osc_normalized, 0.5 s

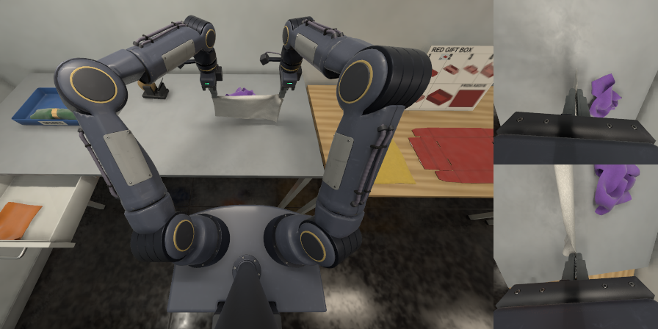R 594 -144 1022, 12 0 -99, 99 0 12, 2. L 594 130 1021, 12 0 -99, 99 0 12, 2. Base. Head 0 63. Camera 37 0 1487, 45 0 -89, 0 -100 0

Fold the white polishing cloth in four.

[-0.040, 0.080, -0.101, 0.000, -0.059, 0.000, 0.92, -0.041, 0.079, -0.102, -0.008, -0.059, 0.007, 0.90, 0.000, 0.000, 0.000, 0.000, 0.000]
